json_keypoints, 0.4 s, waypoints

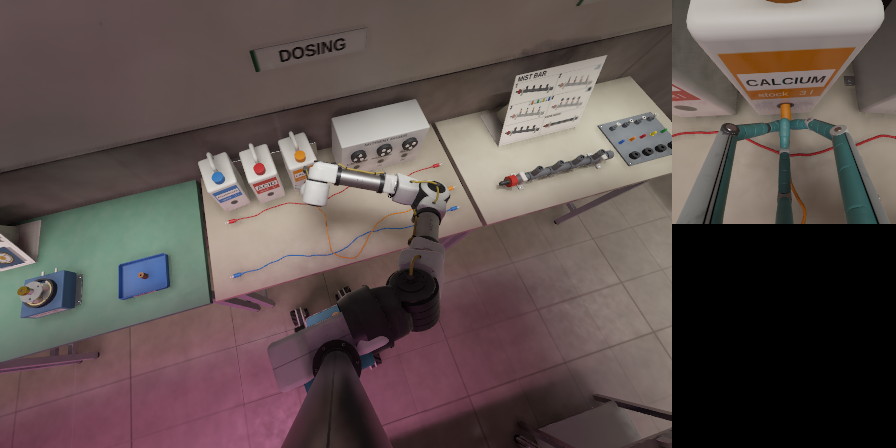R 581 -138 61, 54 -4 -84, -48 -83 -27, 7, tips 0 -5 199, 8 9 200, 12 -6 186. Base. Camera 33 -30 1078, 33 -14 -93, -39 -92 0
{"arm": {"points": [516.7, -133.7, 162.4, 587.9, -127.0, 65.1, 574.7, -149.7, 57.7], "thumb": [0.0, -4.5, 198.6], "index": [8.1, 9.1, 200.0], "middle": [12.1, -5.8, 185.5]}, "base": [0.0, 0.0, 0.000]}

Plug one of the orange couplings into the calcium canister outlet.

{"arm": {"points": [510.8, -136.0, 162.0, 580.9, -132.1, 64.1, 571.3, -148.8, 58.6], "thumb": [0.0, 1.9, 196.3], "index": [0.9, -3.6, 196.0], "middle": [11.3, -6.5, 186.0]}, "base": [0.0, -0.2, 0.000]}
